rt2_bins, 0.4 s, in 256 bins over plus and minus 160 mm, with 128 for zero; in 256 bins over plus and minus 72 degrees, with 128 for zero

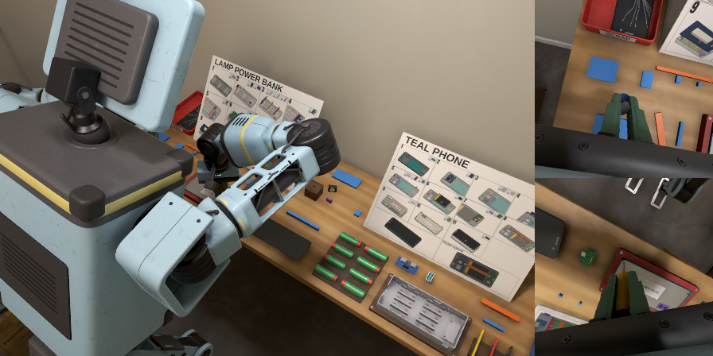R 363 -34 91, -1 0 -100, -65 76 1, 13. L 434 318 86, 43 0 -90, 0 -100 0, 10. Base. Camera -218 -632 1075, 54 40 -75, 59 -81 -1

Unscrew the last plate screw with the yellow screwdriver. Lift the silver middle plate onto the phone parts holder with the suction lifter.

0 128 128 132 128 127 107 255 128 128 128 128 128 128 255 128 128 128
